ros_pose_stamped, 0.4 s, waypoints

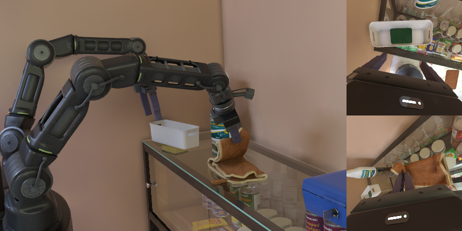R 685 -164 111, 44 44 -78, -9 -84 -53, 7. L 558 265 130, 19 0 -98, 1 -100 0, 110. Camera -10 -1569 490, 33 93 -19, 94 -34 -6
right_pose: {position: {x: 0.6854, y: -0.1638, z: 0.1107}, orientation: {x: -0.938, y: 0.103, z: -0.206, w: 0.259}}
right_gripper: {position: 0.0072}
left_pose: {position: {x: 0.5579, y: 0.2651, z: 0.1296}, orientation: {x: 0.996, y: 0.003, z: 0.094, w: 0.002}}
left_gripper: {position: 0.1100}

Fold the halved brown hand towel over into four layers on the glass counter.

right_pose: {position: {x: 0.6770, y: -0.2381, z: 0.0595}, orientation: {x: -0.908, y: 0.119, z: -0.208, w: 0.345}}
right_gripper: {position: 0.0062}
left_pose: {position: {x: 0.5580, y: 0.2648, z: 0.1295}, orientation: {x: 0.996, y: 0.003, z: 0.094, w: 0.001}}
